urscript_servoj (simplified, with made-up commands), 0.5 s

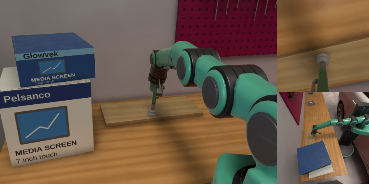R joints 73 92 -13 29 -1 55 6, 263 -673 27, 7 -27 -96, 98 20 2, 40. Torso joints 783. Camera 249 298 541, 7 -91 -40, -100 -9 3
servoj([1.2745, 1.6021, -0.2212, 0.5136, -0.0101, 0.9678, 0.0998])
rq_move(0)
set_torso([0.783])

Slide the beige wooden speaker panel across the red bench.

servoj([1.2790, 1.5553, -0.2014, 0.5879, 0.0014, 0.9033, 0.0900])
